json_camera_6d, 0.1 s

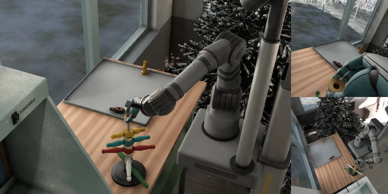R -57 66 1369, -50 66 56, 1 -64 77, 20, tips 13 24 104, 18 56 105, 3 57 105. Base. Camera 1149, 2 -80 -60
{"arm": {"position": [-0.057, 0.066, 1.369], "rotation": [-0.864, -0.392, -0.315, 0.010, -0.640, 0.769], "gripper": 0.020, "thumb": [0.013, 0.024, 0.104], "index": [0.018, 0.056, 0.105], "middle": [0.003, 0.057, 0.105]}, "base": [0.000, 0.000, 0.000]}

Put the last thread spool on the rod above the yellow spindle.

{"arm": {"position": [-0.057, 0.093, 1.389], "rotation": [-0.866, -0.391, -0.313, 0.009, -0.637, 0.771], "gripper": 0.005, "thumb": [0.015, 0.041, 0.098], "index": [0.018, 0.045, 0.102], "middle": [0.004, 0.051, 0.103]}, "base": [0.000, 0.000, 0.000]}
